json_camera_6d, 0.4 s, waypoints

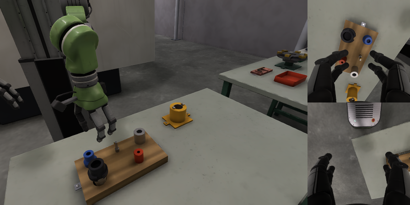R -497 13 495, 1 86 51, 95 -16 26, 126, tips 18 -74 147, 18 74 147, -18 74 147, -18 -74 147. L -166 79 488, 1 86 52, -78 -31 54, 52, tips 18 34 146, 18 -33 147, -18 -33 147, -18 33 147. Base. Camera 497, -1 -86 -51
{"right": {"position": [-0.497, 0.013, 0.495], "rotation": [-0.305, -0.483, 0.821, 0.952, -0.164, 0.258], "gripper": 0.126, "thumb": [0.018, -0.074, 0.147], "index": [0.018, 0.074, 0.147], "middle": [-0.018, 0.074, 0.147], "ring": [-0.018, -0.074, 0.147]}, "left": {"position": [-0.166, 0.079, 0.488], "rotation": [-0.624, 0.411, -0.665, -0.781, -0.315, 0.539], "gripper": 0.052, "thumb": [0.018, 0.034, 0.146], "index": [0.018, -0.033, 0.147], "middle": [-0.018, -0.033, 0.147], "ring": [-0.018, 0.033, 0.147]}, "base": [0.000, 0.000, 0.000]}

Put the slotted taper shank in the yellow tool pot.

{"right": {"position": [-0.497, 0.013, 0.495], "rotation": [-0.306, -0.484, 0.820, 0.952, -0.164, 0.258], "gripper": 0.126, "thumb": [0.018, -0.074, 0.147], "index": [0.018, 0.074, 0.147], "middle": [-0.018, 0.074, 0.147], "ring": [-0.018, -0.074, 0.147]}, "left": {"position": [-0.162, 0.138, 0.446], "rotation": [-0.894, 0.241, -0.378, -0.448, -0.451, 0.772], "gripper": 0.052, "thumb": [0.018, 0.034, 0.146], "index": [0.018, -0.034, 0.147], "middle": [-0.018, -0.034, 0.147], "ring": [-0.018, 0.034, 0.147]}, "base": [0.000, 0.000, 0.000]}
